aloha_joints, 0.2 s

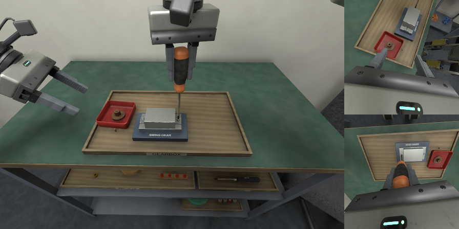R joints 109 12 -85 87 -71 100 -116, 411 3 202, 0 0 -100, -21 98 0, 29. L joints 29 62 -5 114 -74 93 -40, 388 253 139, 14 -64 -75, -98 -21 0, 75. Torso joints 362. Base. Head 3 46. Camera 120 4 376, 69 4 -72, 6 -100 0
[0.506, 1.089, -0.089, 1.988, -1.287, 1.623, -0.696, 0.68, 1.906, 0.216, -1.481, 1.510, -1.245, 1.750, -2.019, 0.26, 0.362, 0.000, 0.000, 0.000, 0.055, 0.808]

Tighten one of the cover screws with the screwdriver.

[0.505, 1.089, -0.088, 1.988, -1.287, 1.623, -0.697, 0.68, 1.879, 0.213, -1.449, 1.513, -1.274, 1.774, -2.489, 0.17, 0.362, 0.000, 0.000, 0.000, 0.054, 0.808]
